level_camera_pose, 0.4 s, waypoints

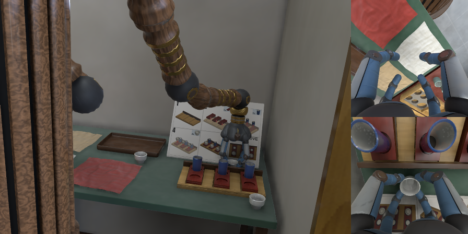R 287 581 1323, -1 100 -10, -59 7 80, 48, tips 0 -32 179, 33 0 179, 0 35 179, -33 0 178. L -469 418 1273, 1 100 0, -16 0 -99, 79, tips 0 50 179, 49 0 179, 0 -49 179, -49 0 179. Base. Camera 617, 2 28 96, 100 -6 0
R572645581499600490441507580048t500500500i500500500m500500500r500500500 L383605568501600500484500401079t500500500i500500500m500500500r500500500 B500500500

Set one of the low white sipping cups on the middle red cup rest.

R571623579498599490440507580033t500508496i488500495m501487495r511499496
